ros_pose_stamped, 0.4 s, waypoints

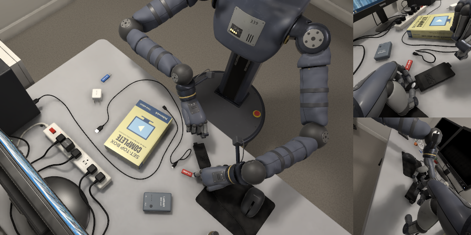R 479 63 47, 8 15 -99, 48 86 17, 33, tips 15 13 110, 15 80 110, 7 43 74, -10 40 66, -22 39 59. L 577 179 0, -27 -23 -94, -76 65 6, 6, tips 16 -32 107, 18 -61 109, 6 -45 62, -10 -43 56, -22 -42 51. Base. Camera 955 233 1028, -42 -23 -88, -59 80 7
right_pose: {position: {x: 0.4793, y: 0.0635, z: 0.0472}, orientation: {x: 0.251, y: 0.964, z: 0.083, w: 0.022}}
right_gripper: {position: 0.0331}
right_thumb: {thumb_x: 0.0155, thumb_y: 0.0135, thumb_z: 0.1095}
right_index: {index_x: 0.0154, index_y: 0.0798, index_z: 0.1103}
right_middle: {middle_x: 0.0065, middle_y: 0.0434, middle_z: 0.0742}
right_ring: {ring_x: -0.0097, ring_y: 0.0398, ring_z: 0.0662}
right_little: {little_x: -0.0216, little_y: 0.0392, little_z: 0.0595}
left_pose: {position: {x: 0.5769, y: 0.1786, z: 0.0001}, orientation: {x: 0.417, y: -0.891, z: 0.047, w: 0.172}}
left_gripper: {position: 0.0057}
left_thumb: {thumb_x: 0.0157, thumb_y: -0.0322, thumb_z: 0.1066}
left_index: {index_x: 0.0178, index_y: -0.0607, index_z: 0.1089}
left_middle: {middle_x: 0.0063, middle_y: -0.0451, middle_z: 0.0623}
left_ring: {ring_x: -0.0098, ring_y: -0.0431, ring_z: 0.0559}
left_little: {little_x: -0.0220, little_y: -0.0422, little_z: 0.0509}
base: {forward: 0.0000, left: 0.0000, turn_left: 0.000}

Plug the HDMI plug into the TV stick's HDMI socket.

right_pose: {position: {x: 0.4794, y: 0.0636, z: 0.0468}, orientation: {x: 0.251, y: 0.964, z: 0.083, w: 0.022}}
right_gripper: {position: 0.0329}
right_thumb: {thumb_x: 0.0148, thumb_y: 0.0141, thumb_z: 0.1091}
right_index: {index_x: 0.0155, index_y: 0.0799, index_z: 0.1102}
right_middle: {middle_x: 0.0065, middle_y: 0.0434, middle_z: 0.0743}
right_ring: {ring_x: -0.0097, ring_y: 0.0400, ring_z: 0.0661}
right_little: {little_x: -0.0211, little_y: 0.0393, little_z: 0.0600}
left_pose: {position: {x: 0.5770, y: 0.1787, z: -0.0012}, orientation: {x: 0.418, y: -0.891, z: 0.048, w: 0.172}}
left_gripper: {position: 0.0042}
left_thumb: {thumb_x: 0.0156, thumb_y: -0.0322, thumb_z: 0.1060}
left_index: {index_x: 0.0178, index_y: -0.0603, index_z: 0.1084}
left_middle: {middle_x: 0.0063, middle_y: -0.0451, middle_z: 0.0622}
left_ring: {ring_x: -0.0099, ring_y: -0.0433, ring_z: 0.0558}
left_little: {little_x: -0.0217, little_y: -0.0423, little_z: 0.0509}
